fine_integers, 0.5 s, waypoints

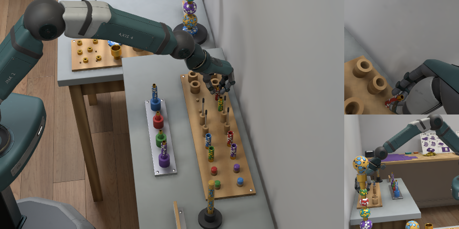R 616 349 41, 0 0 -100, 86 51 0, 9, tips 15 33 124, 24 57 126, 6 58 125. Base. Camera 835 -831 1210, -20 65 -73, 96 27 -2
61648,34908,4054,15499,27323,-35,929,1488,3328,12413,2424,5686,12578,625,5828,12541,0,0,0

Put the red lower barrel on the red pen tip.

60970,34234,6243,15513,27291,-61,0,1623,4393,12228,2297,5435,12371,624,5248,12394,10,0,-1
